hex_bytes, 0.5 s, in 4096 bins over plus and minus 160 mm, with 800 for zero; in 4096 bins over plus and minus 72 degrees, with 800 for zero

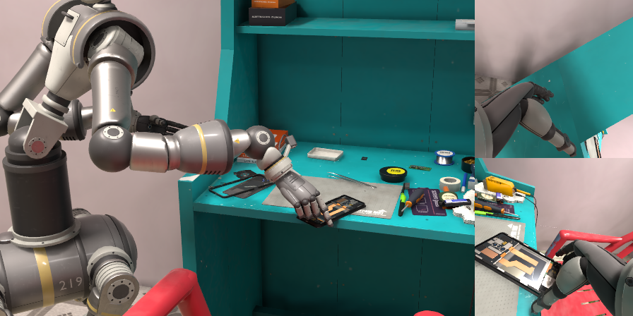R 146 646 1422, 27 94 22, 62 1 -79, 61, tips 13 -10 103, 13 89 104, 5 37 63, -8 34 55, -18 33 50. L -188 579 1893, 73 -4 -68, -63 -43 -65, 81, tips 13 10 103, 18 -89 104, 3 -89 105, -11 -90 102, -24 -88 86. Camera 1407, -1 34 94, 100 3 0

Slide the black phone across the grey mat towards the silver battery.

8008008008008008005FE7F88428107F476C80E800800800800800800800800800800800800800800800000800800800800800800800800800800800800800800800
